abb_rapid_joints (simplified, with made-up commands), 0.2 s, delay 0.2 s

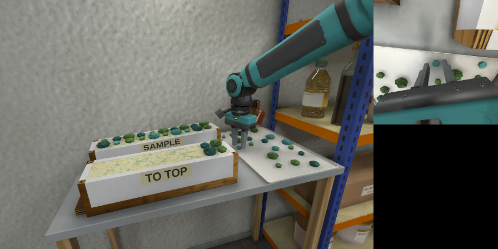R joints -15 16 101 0 63 85, 761 183 26, 0 0 -100, 94 34 0, 31. Camera 184 507 334, 92 -20 -33, -23 -97 -5
MoveAbsJ [-14.7,16.5,100.8,-0.1,62.6,84.6], v10, fine, tool0;
g_MoveTo 31.3;

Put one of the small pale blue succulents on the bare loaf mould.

MoveAbsJ [-14.7,16.8,101.3,-0.2,61.9,84.6], v20, fine, tool0;
g_MoveTo 25.0;
